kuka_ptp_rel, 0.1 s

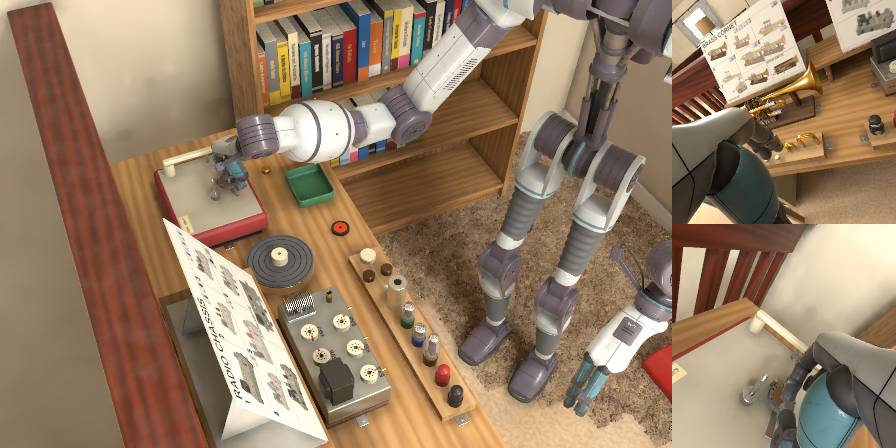R joints 27 21 10 90 -23 -110 77, 600 -587 102, 1 -1 -100, -22 -98 1, 0, tips 24 43 132, 28 72 135, 9 55 79. L joints 61 78 -71 125 43 -58 58, 556 356 213, 0 0 -100, -100 0 0, 119, tips 21 14 152, 30 -130 154, 6 -130 154. Torso joints 569. Base. Camera 1369 478 1404, -48 -45 -75, -68 73 0

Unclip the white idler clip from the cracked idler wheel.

R: PTP_REL {A1 0.02, A2 -0.91, A3 -0.84, A4 -0.19, A5 -0.52, A6 -0.08, A7 0.97}
R: GRIP(0.4)
R: SET_thumb({thumb_x -0.7, thumb_y -1.1, thumb_z 0.1})
R: SET_index({index_x 0.1, index_y 1.0, index_z 0.9})
L: PTP_REL {A1 0.01, A2 0.00, A3 0.01, A4 0.09, A5 -0.05, A6 -0.09, A7 0.06}
